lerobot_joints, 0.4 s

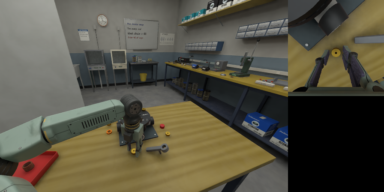R joints -43 109 74 125 65 91 -35, 555 -152 29, 0 0 -100, -78 -63 0, 39. Torso joints 566. Base. Camera 238 -43 468, 80 -42 -43, -46 -89 0
{"j1.pos": -42.8, "j2.pos": 109.1, "j3.pos": 73.9, "j4.pos": 125.4, "j5.pos": 65.1, "j6.pos": 91.4, "j7.pos": -34.7, "grip.pos": 33, "t1.pos": 565.7, "forward.pos": 0.0, "left.pos": 0.0, "turn_left.pos": 0.0}

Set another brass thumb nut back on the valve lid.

{"j1.pos": -42.8, "j2.pos": 108.7, "j3.pos": 74.9, "j4.pos": 125.9, "j5.pos": 66.0, "j6.pos": 90.7, "j7.pos": -34.9, "grip.pos": 16, "t1.pos": 565.7, "forward.pos": 0.0, "left.pos": 0.2, "turn_left.pos": 0.0}
